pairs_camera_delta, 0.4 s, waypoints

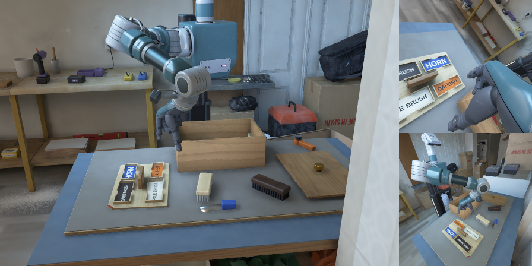R -91 24 1094, 0 93 36, -59 -29 75, 64, tips 15 -7 124, 14 101 125, 7 44 74, -10 40 66, -21 39 59. Base. Camera 557, -2 -93 -36

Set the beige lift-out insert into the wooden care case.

position x=-75 y=+51 z=-11 rotation rx=+0.3 ry=+27.4 rz=+9.7 grip=-1 thumb thumb_x=+0 thumb_y=+0 thumb_z=+0 index index_x=+0 index_y=+0 index_z=+0 middle middle_x=+0 middle_y=+0 middle_z=+0 ring ring_x=+0 ring_y=+0 ring_z=+0 little little_x=+1 little_y=+0 little_z=+0 | base forward=+0 left=+0 turn_left=+0.0
